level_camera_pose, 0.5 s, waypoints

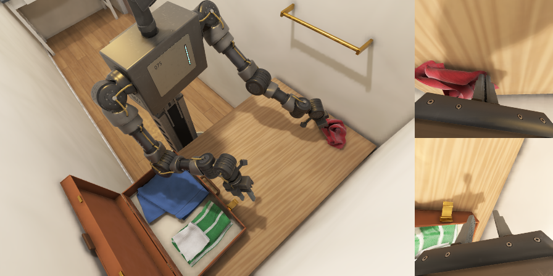R 36 965 238, 38 85 -37, 86 -47 -18, 41. L 482 1131 668, 42 90 7, -18 1 98, 2. Base. Camera 1927, -12 87 48, 99 14 0
R509741310538585463586453482041 L621783417542590507482501598002 B500500500

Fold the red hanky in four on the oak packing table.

R508742309540584464587453487041 L619774415548588503493501600002
